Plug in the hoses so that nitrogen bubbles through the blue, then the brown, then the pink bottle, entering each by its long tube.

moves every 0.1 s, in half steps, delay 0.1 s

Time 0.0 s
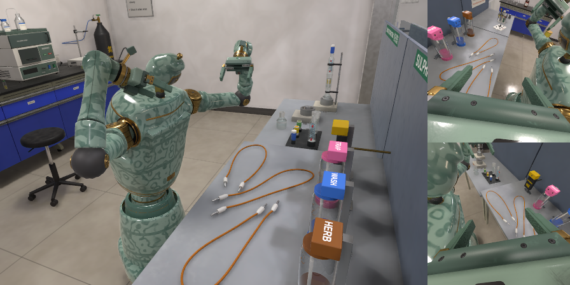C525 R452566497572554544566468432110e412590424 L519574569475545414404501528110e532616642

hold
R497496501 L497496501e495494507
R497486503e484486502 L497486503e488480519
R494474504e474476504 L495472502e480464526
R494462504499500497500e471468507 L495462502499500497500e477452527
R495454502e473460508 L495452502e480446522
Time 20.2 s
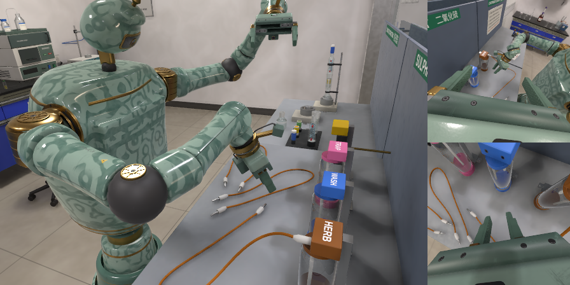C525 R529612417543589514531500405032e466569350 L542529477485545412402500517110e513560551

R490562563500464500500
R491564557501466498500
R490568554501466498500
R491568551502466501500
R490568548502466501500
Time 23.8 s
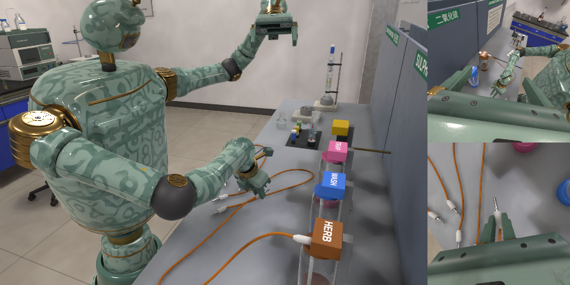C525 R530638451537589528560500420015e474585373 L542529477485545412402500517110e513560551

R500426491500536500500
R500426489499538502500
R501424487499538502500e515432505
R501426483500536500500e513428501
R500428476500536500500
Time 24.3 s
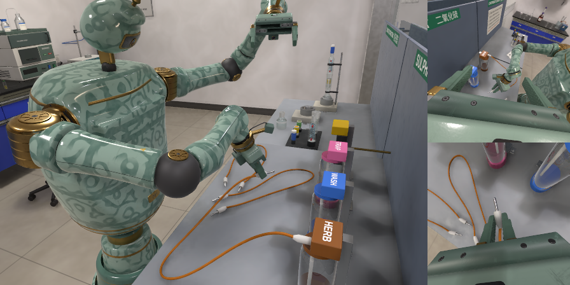C525 R530618447544589513528500404015e477570374 L542529477485545412402500517110e513560551

R502434466499536502500
R505446454499536502500
R511470439500538500500e495460481
R519494432500536500500e492472477
R529508432499536502500
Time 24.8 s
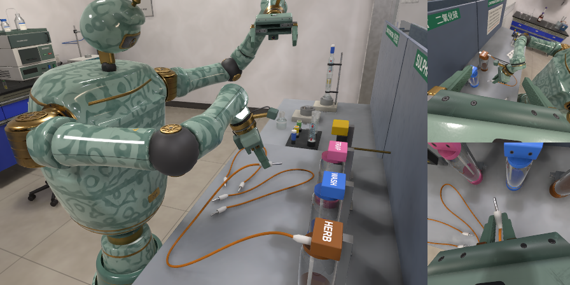C525 R533607433546589498493501400015e476558369 L542529477485545412402500517110e513560551

R540514439499536502500
R547516451498534499500e505494513
R548514464498532499500e509490526
R542512474500524500500e509498526
R532508481500516500500
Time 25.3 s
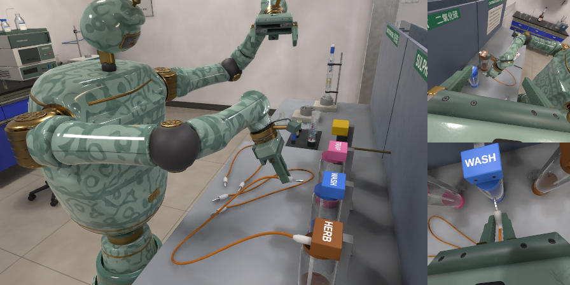C525 R546611420543589484463500407015e478558373 L542529477485545412402500517110e513560551

R517504492498508499500
hold
R498498499501500498500
R498498499
hold
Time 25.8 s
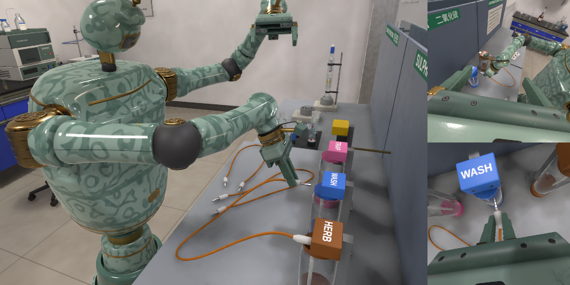C525 R548611419543589482460501409015e478558374 L542529477485545412402500517110e513560551

hold
hold
hold
R499500502
hold
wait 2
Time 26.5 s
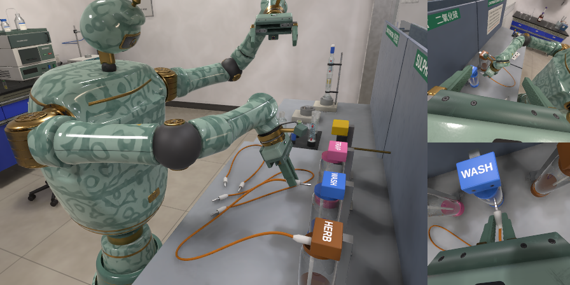C525 R548611420543589482460501408015e478558374 L542529477485545412402500517110e513560551

R507498494501500503500
R516496489
R517498490
R517498490
R520498489
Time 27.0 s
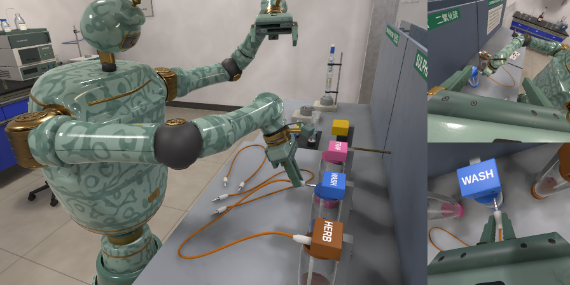C525 R552611417542589482460500408015e478558376 L542529477485545412402500517110e513560551

R522500490
R519500491
R520500489
R522500490
R523500486499502497500
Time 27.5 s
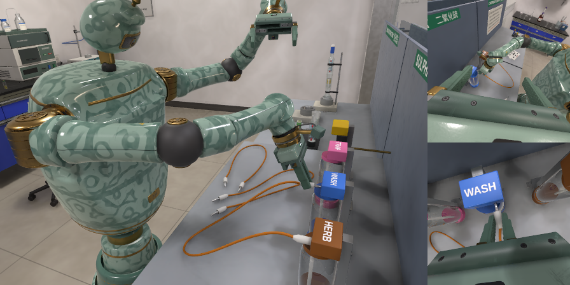C525 R557611415541589482460500408015e479559379 L541528477485545412402501517110e513560551

R526500485
R529502482498500495500
R534502482
R531502483
R523502486
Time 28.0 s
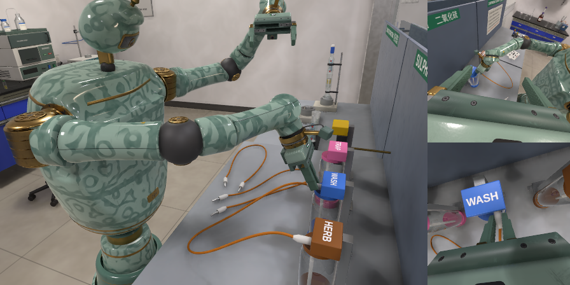C525 R561611414541589482459500409015e479560382 L540528477485545412402501517110e513560551

R522502485
R516502489
R508502492498500495500
R499500497499500497500
R491500500
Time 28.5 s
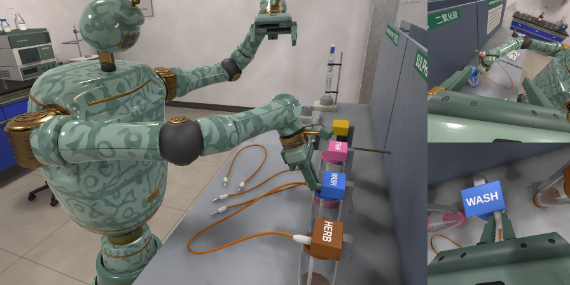C525 R561611414542589482460501408015e479560381 L542529477485545412402500517110e513560551

R490500502
hold
hold
R496500500499500502517 L488518497503504499460
R496496500 L481542494507508499460
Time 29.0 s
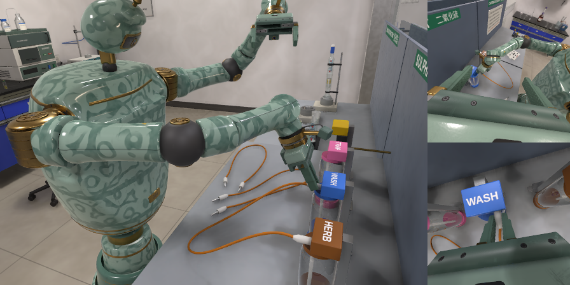C525 R560611414542589482460500408031e479560380 L541530476483546413402500519097e513560552

R489478504500500500500 L475562492512510497460
R481462505 L472578490515514496463
R463454490 L464592487515518496500
R445452472 L462600486517518496500
R434466445500500500500 L463600484518518495500
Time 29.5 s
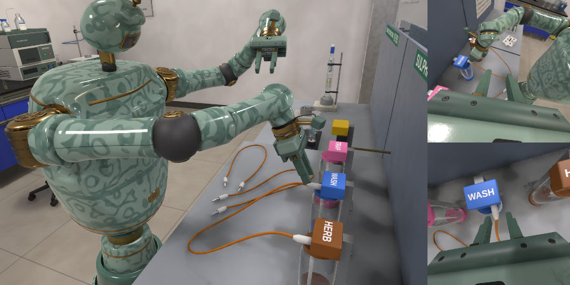C525 R552602412542589482460501408032e477553371 L533553473474558423405501532032e509566557

R430480426500500500500 L461602483518520493500
R428486419500500500500 L462604486518520493500
R426486418 L464602487517518492500
R426486418 L464602487517518492500
R425486415 L464602487517520490500
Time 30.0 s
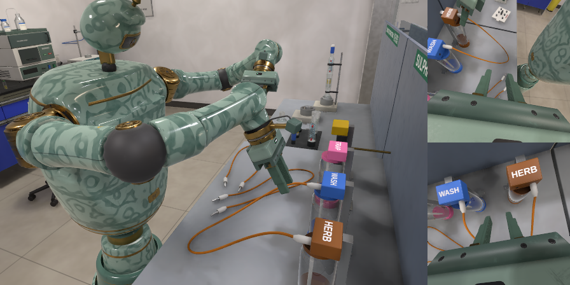C525 R532598390543589483460501408032e462549345 L523582469466571439413500549032e506572558

R427488416 L464600487517520490500
R427486416 L464602487516518489500
R425486415498500499500 L464602487516518489500
R425488417 L464600487514520487500
R425488417 L467600486514518487500
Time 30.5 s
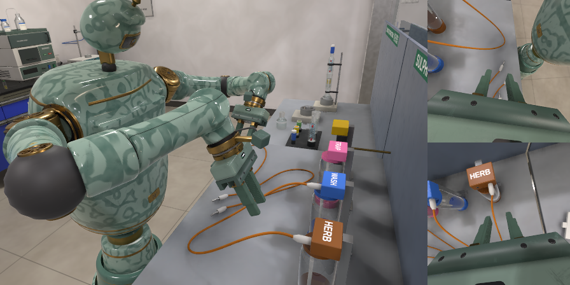C525 R512594368543589483460501408032e438548325 L513611465464583457424501565032e508580555

R426486418 L469600487514518487500
R428488419 L469596487513518486500
R431490422 L471590485512516488500
R438490432 L475578487511514490500
R448490443 L481566489508512491500
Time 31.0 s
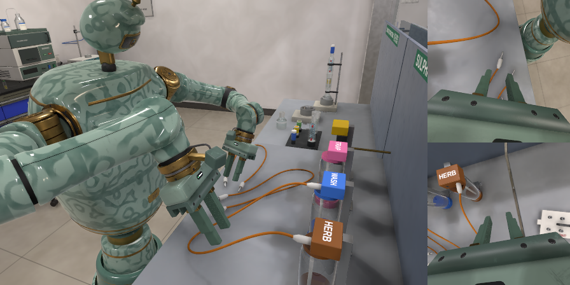C525 R493591347543589483460502408032e410551316 L505637461468591473436500576032e510590547

R459492454 L486550492506510492500
R469494465 L489538495505506493500
R482496481 L493520497502504496500
hold
hold
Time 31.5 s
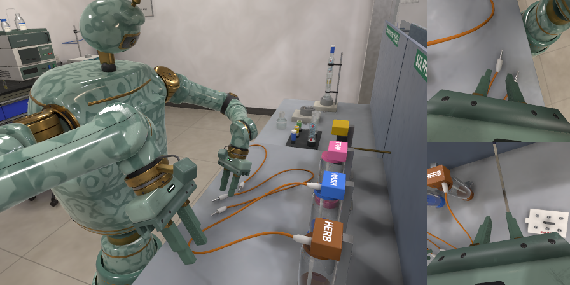C525 R487590340543589483460502408032e400552316 L502646460471593478440500580032e510593543

hold
L492514494500498500500
L485530489
L482538486500498500500
L481542488
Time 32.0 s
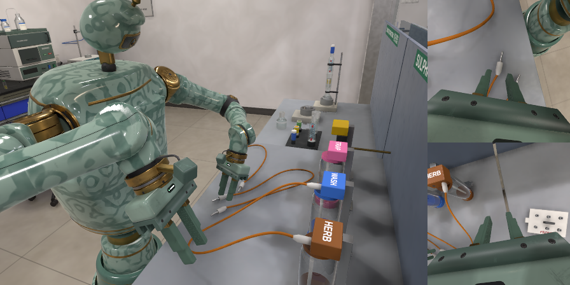C525 R487590340542589483460501408032e400552316 L500651458471593478439500579032e509597542

L485540489
L490536493
L493526495
L494518498
L498510499
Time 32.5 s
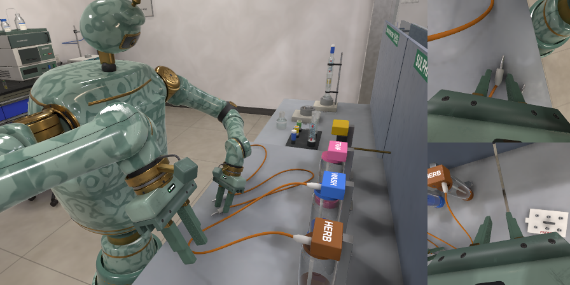C525 R487590340542589483460501408032e400552316 L497660456471593478439500579032e508601539

L500502500
hold
L500498500500500500468
hold
hold
hold
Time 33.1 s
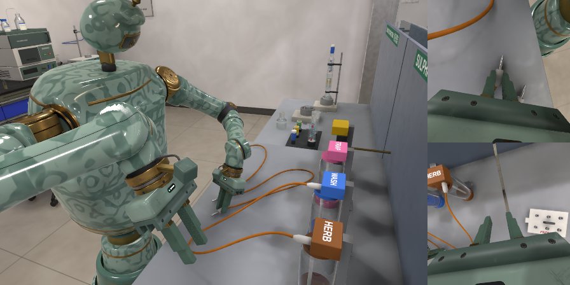C525 R487590340542589483460501408032e400552316 L497660456471593478439500579015e508601539

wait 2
L502478501500496500500
L506456502500492500500
L507442503500482500500
L507434503502472501500
L510432502500466500500
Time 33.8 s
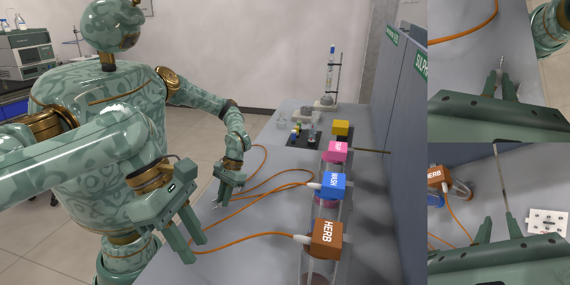C525 R487590340542589483460501408032e400552316 L499650456474593475431500572015e509597542

L511434500500464500500
L510438502500464500500
L512438503500464500500
L514438504499462502500e499488508
L516438503499462502500
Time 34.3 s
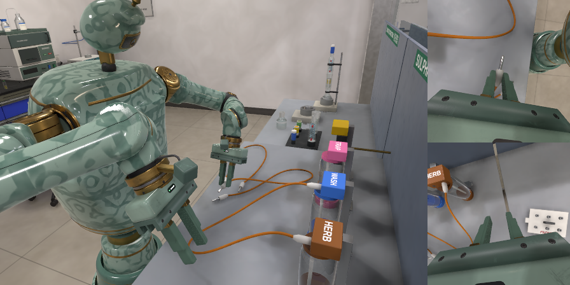C525 R487590340542589483460501408032e400552316 L502632457484593467410500544015e509592546

L520440504500464500500
L523440508500464500500
L528442510500464500500
L534448512500464500500
L542452514500464500500
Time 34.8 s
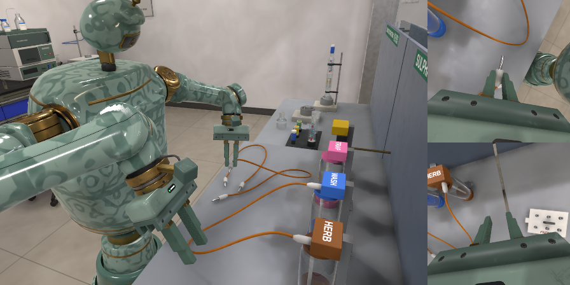C525 R487590340542589483460501408032e400552316 L509616458496593463401500510015e511586548

L547458516500462500500
L552468520500462500500
L556476522501464498500
L560486524501464498500
L561494524500464500500
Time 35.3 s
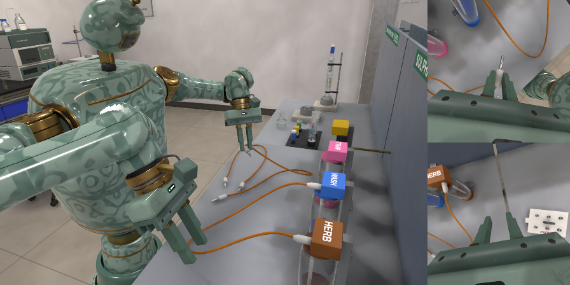C525 R487590340543589483460501408032e400552316 L523607464510593464403500474015e510581551

L564500523498464499500
L565502521499462497500
L564504519501462498500
L563504516500464500500
L562506512500464500500
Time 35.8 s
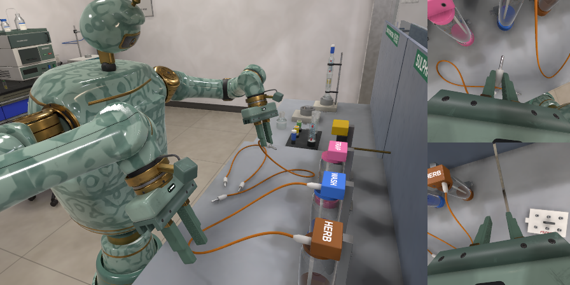C525 R487590340543589483460501408032e400552316 L541607470522593470419500442015e510580551

L567506507501462498500
L566506503501462498500
L563508497501464498500
L561508489501464498500
L557508483501466498500e525490463
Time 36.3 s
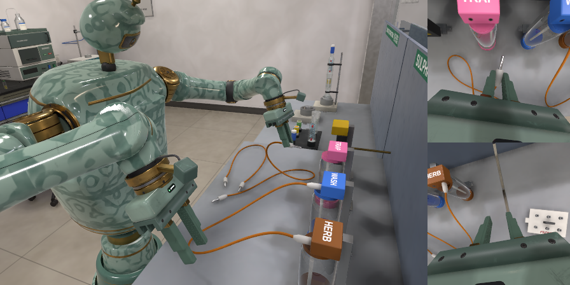C525 R487590340542589483460501408032e400552316 L559609471531593479444500417015e515582543

L548508484499474497500e522482470
L536504487499482497500e516484479
L518502493500490500500e510490487
hold
L498500499
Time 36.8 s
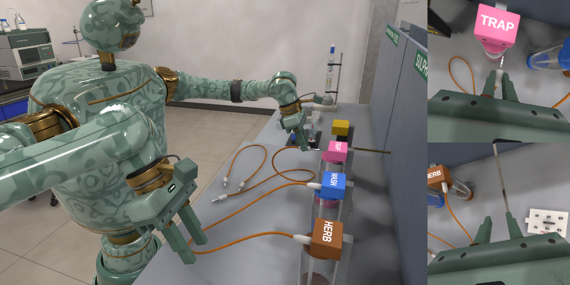C525 R487590340542589483460501408032e400552316 L569611468535593486461501408015e519578538

hold
hold
L503502499
L510504498e503496499
L512506498e503492497
L512504498e503492497
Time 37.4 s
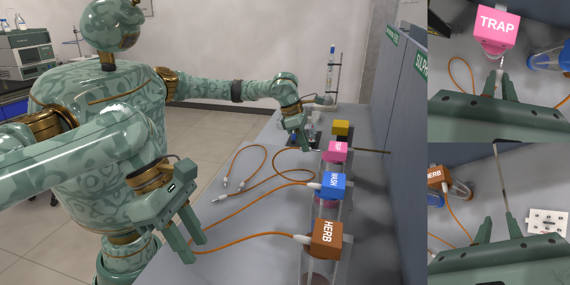C525 R487590340542589483460501408032e400552316 L571612467535593486460501408015e520578537

L513502495
L517500492
L519498491
L518498493
L518498493
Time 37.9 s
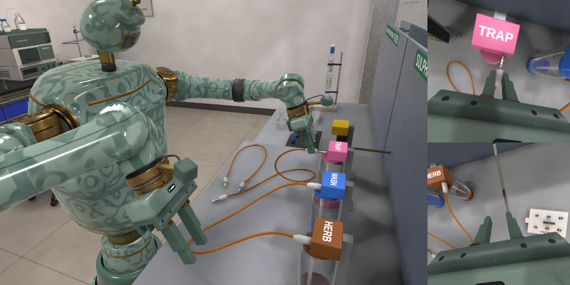C525 R487590340542589483460501408032e400552316 L575613466534593486460501408015e521577534

L519498491
L522498490
L524498489499502497500
R503500499499500502500 L527498488498502495500e506492487
L532498486e506488487
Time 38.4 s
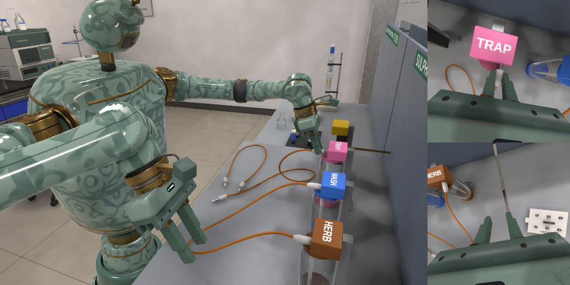C525 R486590340543589483460501408032e401552316 L579613464533593486460500408015e523576530

L535498485497500492500
L530498487
L526498490
R505502498500500500500 L524498489
L517498492
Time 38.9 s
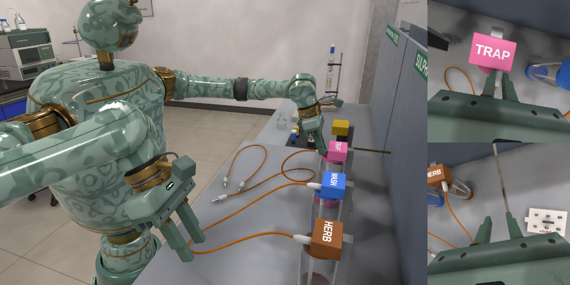C525 R486589340542589482460501408032e401552316 L582613463533593486460500408015e524575528

L509498495499502493500
L501498498498502495500
L493498501
L493498501
hold
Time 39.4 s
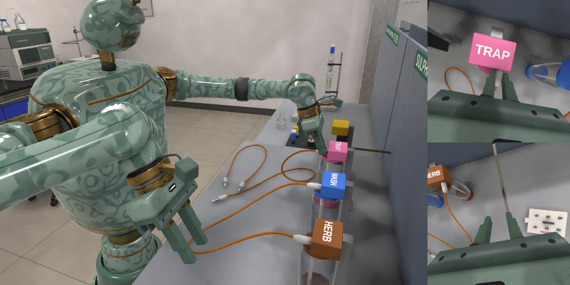C525 R487590339542589482460501408032e401552316 L582613463535593485460501408015e523575530

L494498499500500500500
hold
hold
L496498500500502500517
L496496498
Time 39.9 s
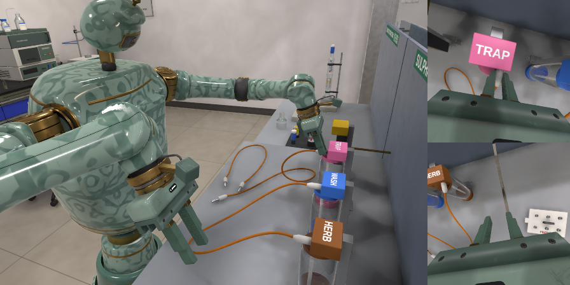C525 R487590340542589482460501408032e401552316 L582613463535593485460501408025e523575530

L489482504500504500500
L479466508500508500500
L465460511500518500500
L454464511500530500500
L450478511500536500500
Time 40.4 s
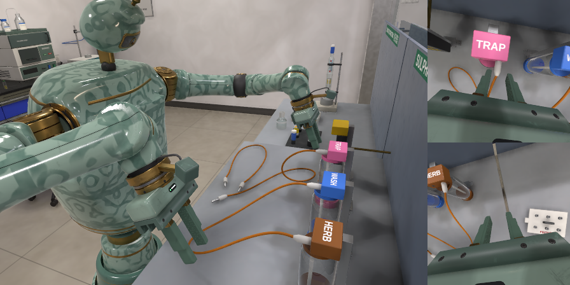C525 R487590340542589482460501408032e401552316 L574605465533592481447501415032e521571536

L448492510500538500500
L446500509499538502500
L445502507499540502500
L445508507500538500500
L447514507500538500500
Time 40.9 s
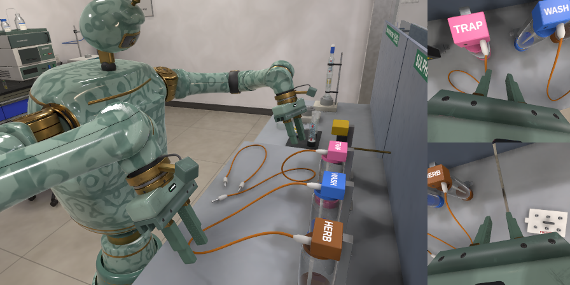C525 R487590340542589482460501408032e401552316 L560605467524592470420501440032e516571546

L449518508501538503500
L451522507501538503500
L451524507500538500500
L453526508500538500500
L453530508499538502500
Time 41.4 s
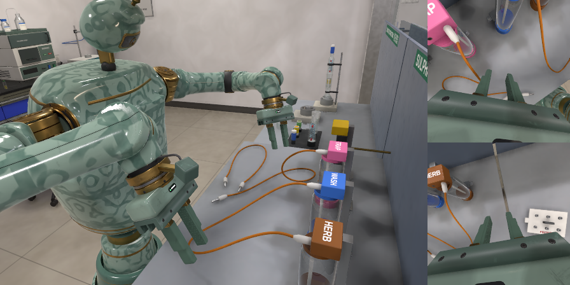C525 R487590340542589482460501408032e401552316 L546611469511593464404501473032e511572553

L456532507499538502500
L456532507500538500500
L456532507500538500500
L457532508500536500500
L457534508500536500500
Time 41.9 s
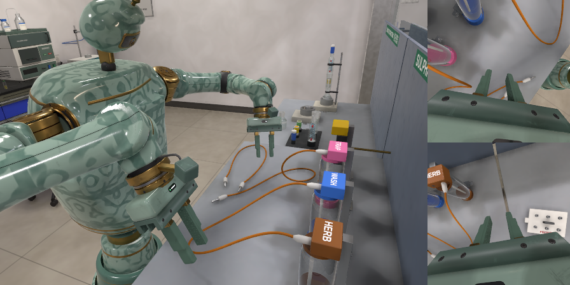C525 R487590340542589482460501408032e401552316 L534620471498593462400501509032e507573558

L457534508500538500500
L459534509502538501500
L459536509502538501500
L459536509500538500500
L459536509500538500500
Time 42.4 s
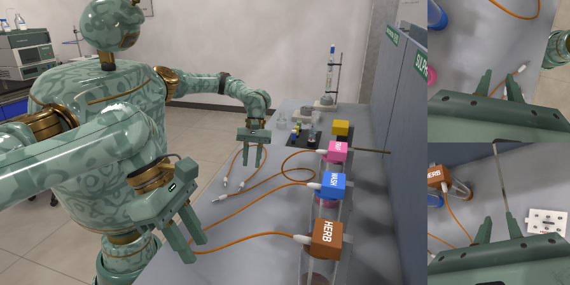C525 R487590340542589482460501408032e401552316 L522630473484593466410501544032e505575559

L459534509500536500500
L459534509500536500500
L459534509500538500500
L458536510502538501500
L460536511502536501500
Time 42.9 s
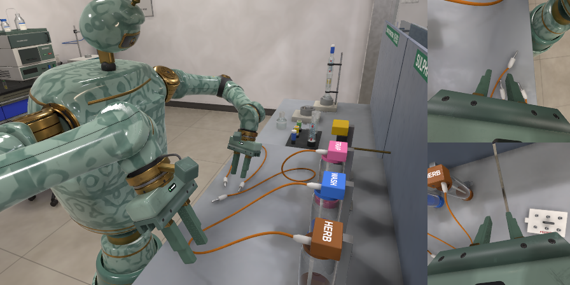C525 R487590340542589482460501408032e401552316 L511640475473593474432500573032e505578558

L466532509500530500500
L471526507500524500500
L481514505500514500500
hold
hold
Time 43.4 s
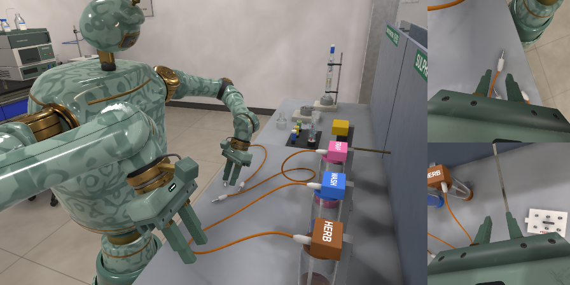C525 R487590340542589482460501408032e401552316 L505646477469593480446500584032e505581557

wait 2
L491514496500500500503
L482530492
L476538490
L476542490
L482540492500500500500
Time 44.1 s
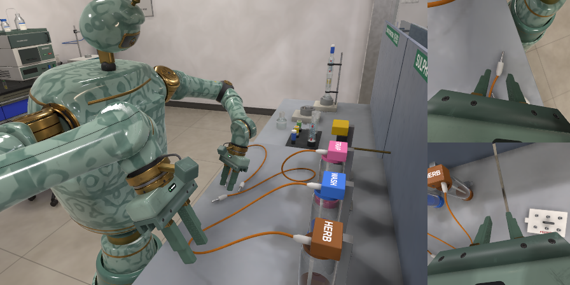C525 R487590340542589482460501408032e401552316 L501653475468593480447500584035e505585555

L489534495
L493526495
L494518498
L496510498
hold
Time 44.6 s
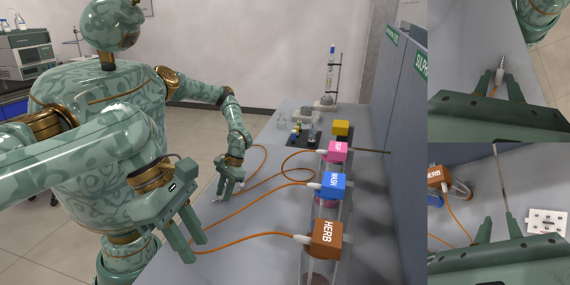C525 R487590340542589482460501408032e401552316 L498660474468593480447500585035e505589553

hold
L499500502500500500465
hold
hold
L500498500
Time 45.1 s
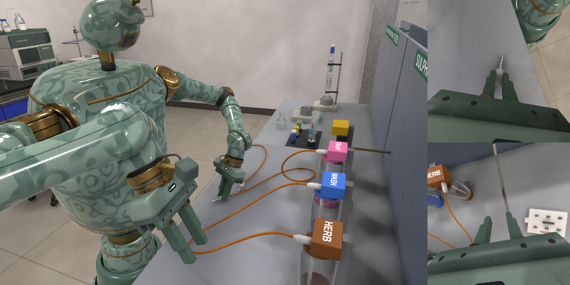C525 R487590340542589482460501408032e401552316 L498661474468593480447500584015e505589553

hold
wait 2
L500480496500498500500
L500456489500496500500
L502438486500486500500
L503426482500474500500
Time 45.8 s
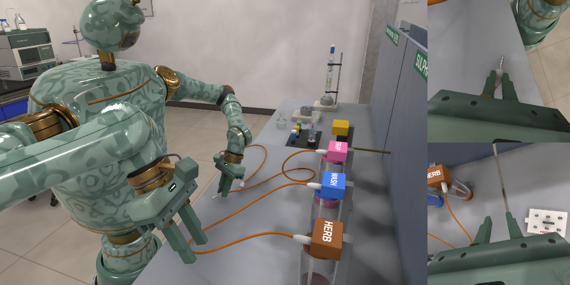C525 R487590340542589482460501408032e401552316 L499652472470593478442500581015e506586553

L502424481500468500500
L502424479499466502500
L502426479499464502500
L504428476500462500500
L506430472500462500500
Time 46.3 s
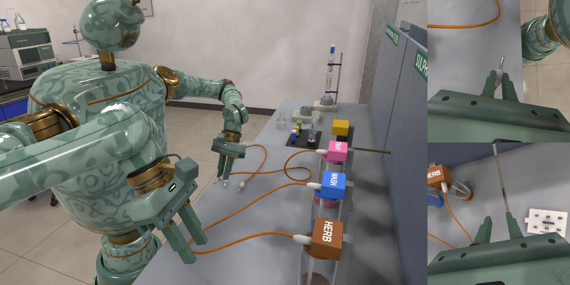C525 R487590340542589482460501408032e401552316 L500631466479593469418500558015e507581554

L506432466499464502500
L507436459499464502500
L508440451500462500500
L509448445500464500500
L508456440500464500500
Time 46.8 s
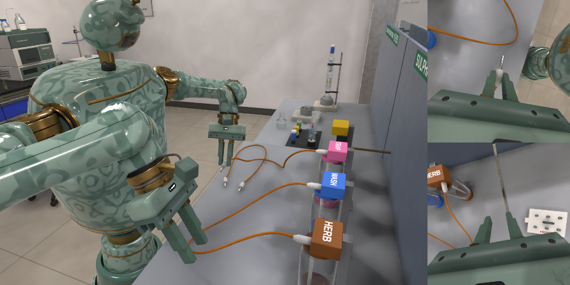C525 R487590340542589482460501408032e401552316 L502614453490593464403500525015e516580543

L509464434500462500500
L509470430498462499500
L509480428498464499500
L510486426500464500500
L512492427500462500500
